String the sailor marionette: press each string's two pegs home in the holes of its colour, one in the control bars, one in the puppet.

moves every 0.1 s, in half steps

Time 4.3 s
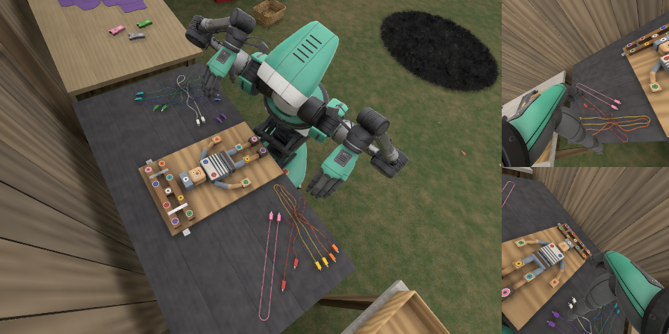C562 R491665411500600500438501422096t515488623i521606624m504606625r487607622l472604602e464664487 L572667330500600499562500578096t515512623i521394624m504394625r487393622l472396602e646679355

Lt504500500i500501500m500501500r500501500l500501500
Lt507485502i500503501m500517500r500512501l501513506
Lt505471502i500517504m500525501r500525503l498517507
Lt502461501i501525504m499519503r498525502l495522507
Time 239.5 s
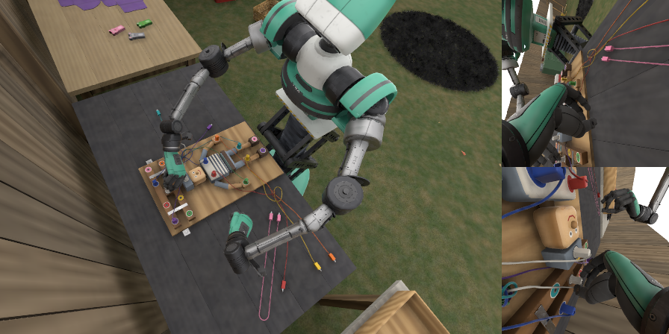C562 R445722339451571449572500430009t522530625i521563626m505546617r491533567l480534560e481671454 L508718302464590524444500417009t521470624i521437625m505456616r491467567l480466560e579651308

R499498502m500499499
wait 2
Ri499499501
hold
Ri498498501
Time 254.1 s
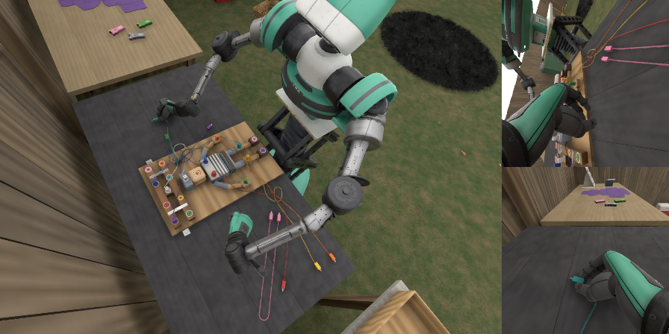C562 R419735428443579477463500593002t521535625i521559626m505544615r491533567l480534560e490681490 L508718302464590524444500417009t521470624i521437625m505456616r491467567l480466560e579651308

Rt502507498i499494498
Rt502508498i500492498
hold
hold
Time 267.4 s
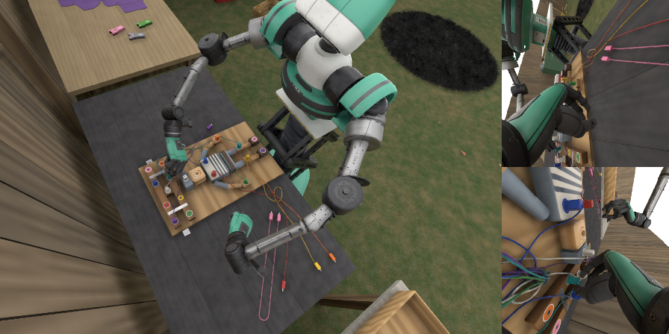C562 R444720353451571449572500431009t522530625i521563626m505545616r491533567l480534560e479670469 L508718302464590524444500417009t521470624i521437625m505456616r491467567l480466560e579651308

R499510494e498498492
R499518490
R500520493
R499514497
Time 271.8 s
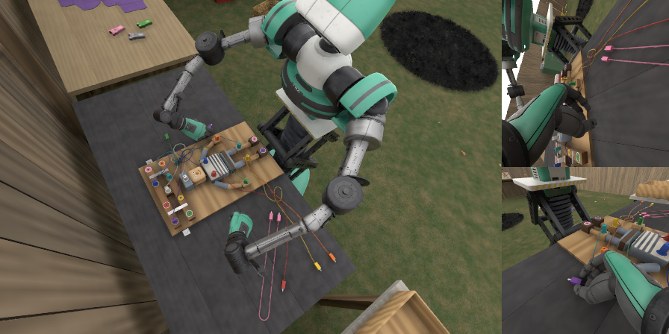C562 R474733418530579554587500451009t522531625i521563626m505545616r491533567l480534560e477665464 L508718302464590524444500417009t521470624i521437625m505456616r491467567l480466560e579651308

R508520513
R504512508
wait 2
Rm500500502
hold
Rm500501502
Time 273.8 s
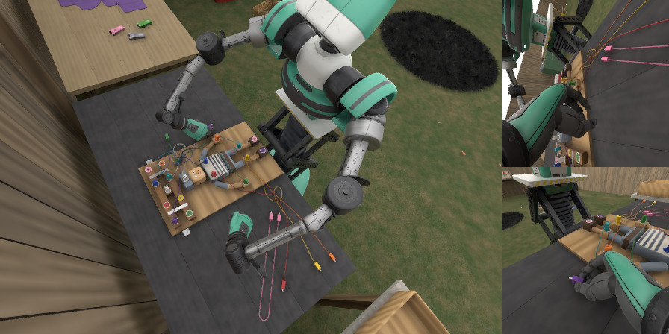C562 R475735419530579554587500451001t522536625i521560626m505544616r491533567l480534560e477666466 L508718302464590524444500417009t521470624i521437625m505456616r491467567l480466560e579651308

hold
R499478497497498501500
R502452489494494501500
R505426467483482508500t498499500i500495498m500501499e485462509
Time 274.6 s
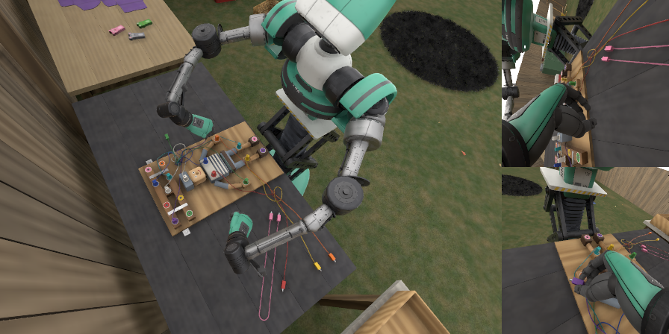C562 R477714400505595530599500483004t520531626i521556625m505545616r491533567l480534560e474657464 L508718302464590524444500417009t521470624i521437625m505456616r491467567l480466560e579651308

R520460389446448505500t502511497e503486437
R544482400446448498500e507498449
R572492423446448495500
R601500466446448491500
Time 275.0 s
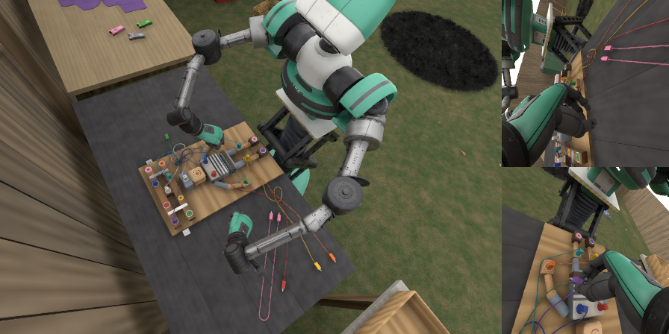C562 R487711380501600494598500520003t521533625i521557625m505545616r491533567l480534560e475657455 L508718302464590524444500417009t521470624i521437625m505456616r491467567l480466560e579651308

R615500504447448486500t500503499i501500500
R623502528449448479500t501505499i501500501e505536558
R625504532452446475500t501507498i501498500e509536552
R623504531455446470500t501508497i500495499e515540539
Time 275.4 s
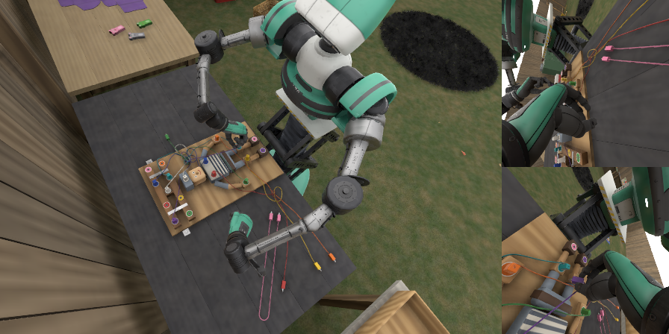C562 R512711383522591464584501554002t522535625i522560626m505545616r491533567l480534560e476664464 L508718302464590524444500417009t521470624i521437625m505456616r491467567l480466560e579651308

R618508528457448467500t502508497i499493498e518544527
R603514525466454468500i498492497
R585518520474464471500t502507498
R563514513483474479500
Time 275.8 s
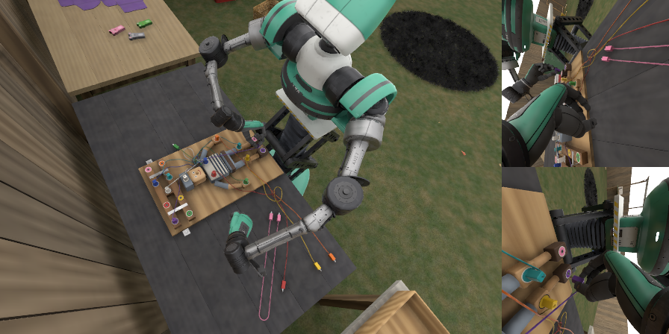C562 R531712387549576456567500575001t523536624i521559626m505545616r491533567l480534560e480672468 L508718302464590524444500417009t521470624i521437625m505456616r491467567l480466560e579651308

R545514508492486487500
R526514505496494495500
R511516502
hold
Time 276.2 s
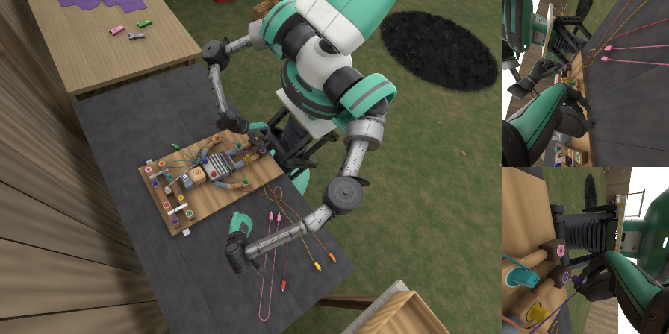C562 R538715388556570456562500579001t524536624i520559626m505545616r491533567l480534560e482676468 L508718302464590524444500417009t521470624i521437625m505456616r491467567l480466560e579651308

R497504501
hold
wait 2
R499504497
R498506496
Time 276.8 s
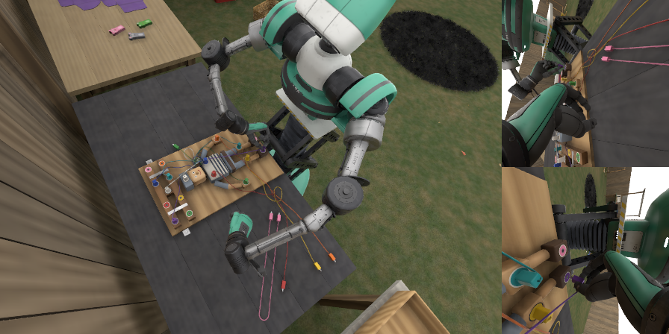C562 R537716388556571456562500579001t524536624i520559626m505545616r491533567l480534560e482676468 L508718302464590524444500417009t521470624i521437625m505456616r491467567l480466560e579651308

R499506497
hold
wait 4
R502500501
R502504501
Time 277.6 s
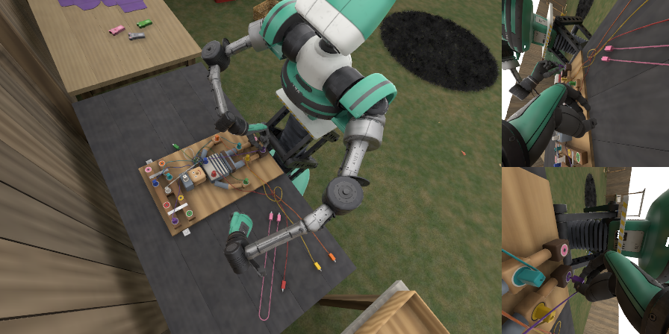C562 R537717387556571456562500579001t524536624i520559626m505545616r491533567l480534560e482676467 L508718302464590524444500417009t521470624i521437625m505456616r491467567l480466560e579651308

R500508500
R500508500
R500506500
hold
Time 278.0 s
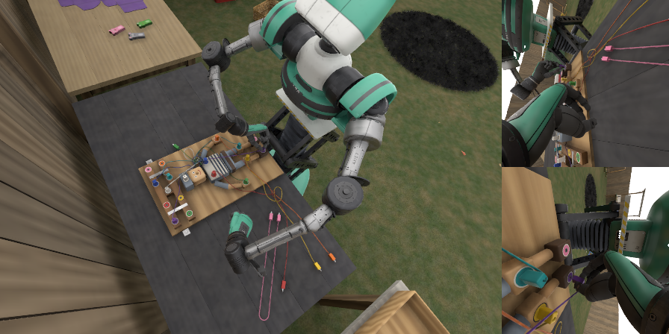C562 R537718387556570456562500579001t523536624i520559626m505545616r491533567l480534560e482677467 L508718302464590524444500417009t521470624i521437625m505456616r491467567l480466560e579651308

hold
hold
R500504500
R500508500
R499512504
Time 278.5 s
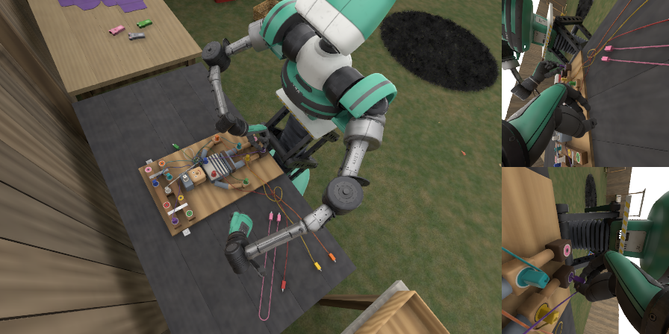C562 R537718387556570456562500579001t524536624i520559626m505544615r491533567l480534560e482677467 L508718302464590524444500417009t521470624i521437625m505456616r491467567l480466560e579651308

R499512509
R499510509
Rt496501501i501498500m500502503
Rt494502500i501497499m500502503
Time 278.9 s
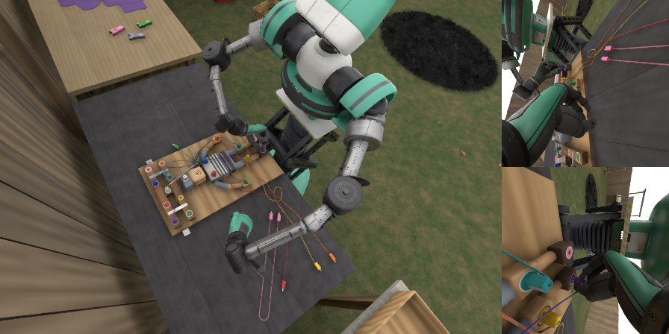C562 R537719388556570456562500579001t524534625i520558626m505542614r491533567l480534560e483677468 L508718302464590524444500417009t521470624i521437625m505456616r491467567l480466560e579651308

Rt494504500i501496499m500503503
R502506501t497507498i501495498m499505504
Rt499509497i500494498m499507505
Rt502511497
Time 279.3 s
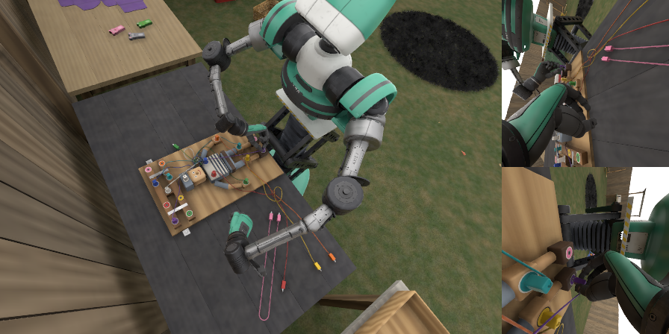C562 R537720389556570456562500579002t520533625i522558626m505543614r491533567l480534560e483677468 L508718302464590524444500417009t521470624i521437625m505456616r491467567l480466560e579651308

hold
hold
hold
hold
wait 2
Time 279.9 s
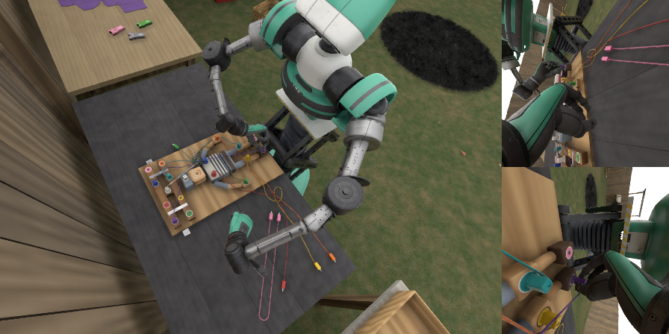C562 R537720388556570456562500579002t520534625i522558626m505545615r491533567l480534560e483677468 L508718302464590524444500417009t521470624i521437625m505456616r491467567l480466560e579651308

hold
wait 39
Rt500499500i500501500m500500501
Rt505493499i500504500m500499501
Rt508494499m500498501
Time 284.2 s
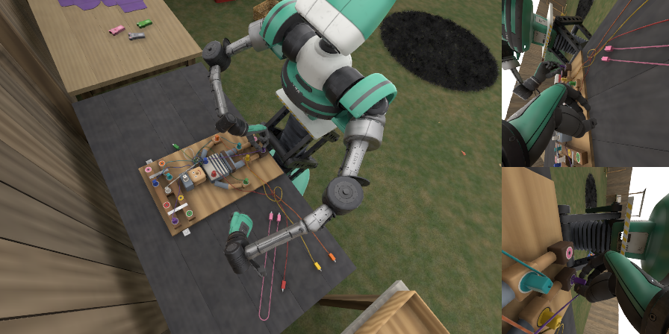C562 R537720389556570456562500579005t521532625i522560626m505544614r491533567l480534560e483677468 L508718302464590524444500417009t521470624i521437625m505456616r491467567l480466560e579651308

Rt508494498i500504500m500498501
Rt500497500i500502500m500501502
Rt496499501m499504504
Ri500499500m499507505
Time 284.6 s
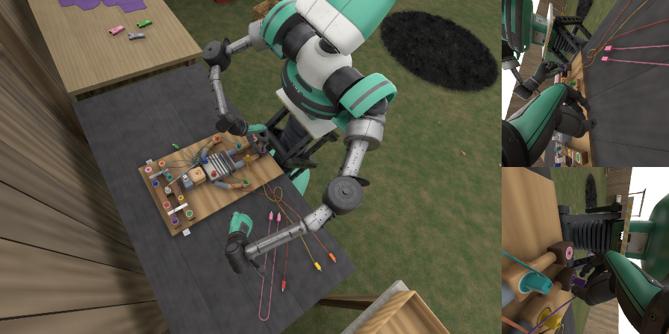C562 R537720389556570456562500579011t525527625i522563626m505541614r491533567l480534560e483677468 L508718302464590524444500417009t521470624i521437625m505456616r491467567l480466560e579651308

Rt497501501
Rm499507505
Rm500507505
hold
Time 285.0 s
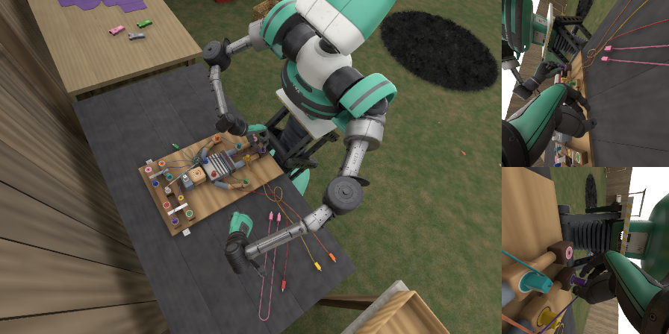C562 R537719388556570456562500579011t523528626i522562626m505544616r491533567l480534560e483677468 L508718302464590524444500417009t521470624i521437625m505456616r491467567l480466560e579651308

hold
hold
R501510503m500506504
R501512506
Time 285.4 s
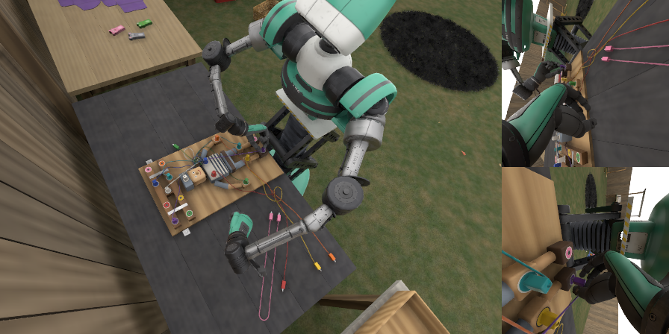C562 R537719389556570456562500579011t523528626i522562626m505544616r491533567l480534560e483677468 L508718302464590524444500417009t521470624i521437625m505456616r491467567l480466560e579651308

R501516506
R501518503
R500520500
R500520500
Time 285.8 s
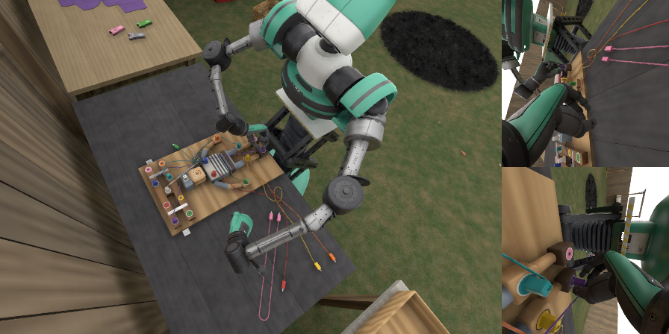C562 R538720389556570456562501579010t523528626i522562626m505544614r491533567l480534560e483677469 L509718302464590524444500417009t521470624i521437625m505456616r491467567l480466560e579651308

R500522500
R502518501
R504520501
R504522501
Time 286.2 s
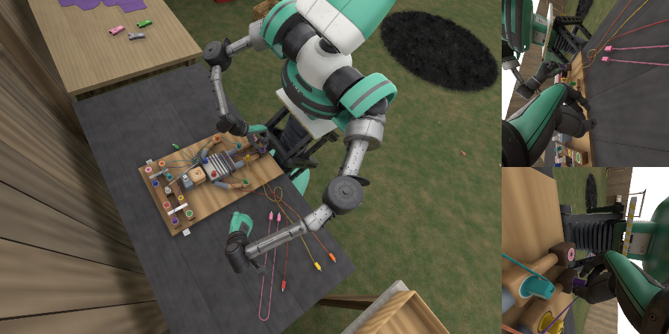C562 R538721389556570456561501579010t523528626i522562626m505542613r491533567l480534560e483678469 L508718302464590524444500417009t521470624i521437625m505456616r491467567l480466560e579651308

R503522499
R498516499
R491496499e493490496
R485476497
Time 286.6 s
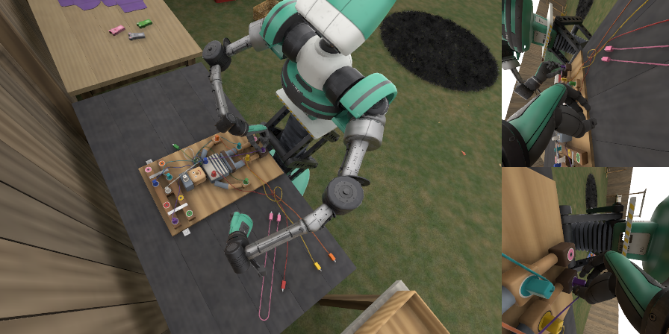C562 R537720389556570456562500579011t523527626i522562626m505545616r491533567l480534560e483677469 L509718302464590524444500417009t521470624i521437625m505456616r491467567l480466560e579651308

R488476500
Rt500501499
Rt499502500i499501500
Rt499502499
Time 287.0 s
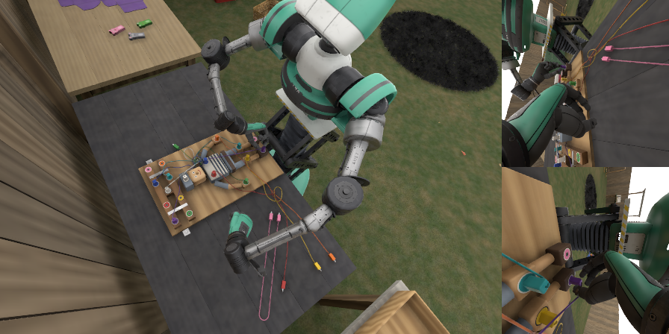C562 R536718389556571456562500579013t522529625i522563626m505550620r491533567l480534560e482676469 L508718302464590524444500417009t521470624i521437625m505456616r491467567l480466560e579651308

hold
hold
hold
R488482511502502501500t500501500 L519502496496502492500
R475462524502506501500 L541504489491506485500
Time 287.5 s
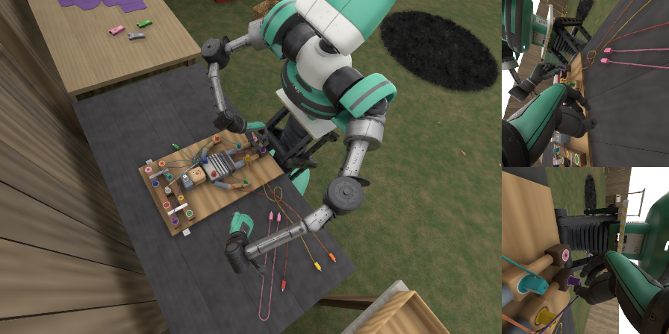C562 R535716390555571456562500578011t522530624i521563626m505550620r491533567l480534560e481675470 L511718302467592523443500418009t521470624i521437625m505456616r491467567l480466560e579651308

R454438534506518506500 L568506480483510475500
R442422541508530510500 L585508477478514469500e529476485
R428408544512542510500 L600510472469516463500
R423402545514548512500 L608512471467516459500
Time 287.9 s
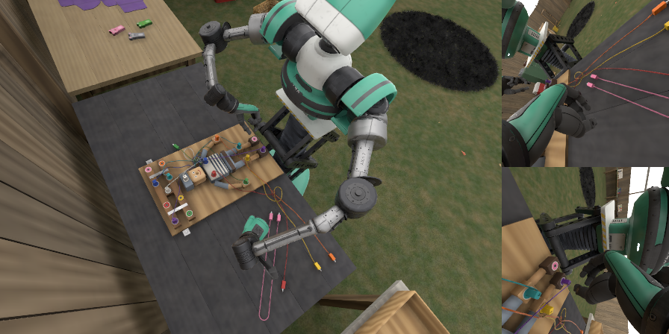C562 R522700398540577450578500562011t522531624i521563626m505550620r491533567l480534560e479666483 L529721296489599508436499423009t521470624i521437625m505456616r491467567l480466560e586647305

R419400543515550510500e499426581 L611514470465516458500
R419398540518548509500e503426572 L611516470464516460500
R416400540517548507500 L612516471462518460500
R412408543518550505500 L614516469462518460500
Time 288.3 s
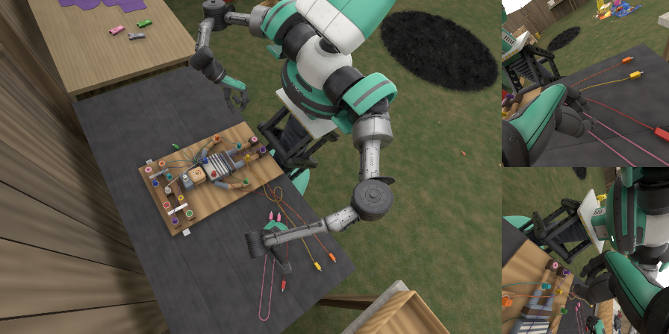C562 R504680406517585450595500532011t522531624i521563626m505550620r491533567l480534560e479652498 L552724289515597483427499431009t521470624i521437625m505456616r491467567l480466560e595644303

R403424546518550505500 L615518471460518462500
R392442548519550503500 L611518473461516465500
R382466552521550502500 L597516476463514469500e533498498
R378484554520550499500 L581512479470512476500
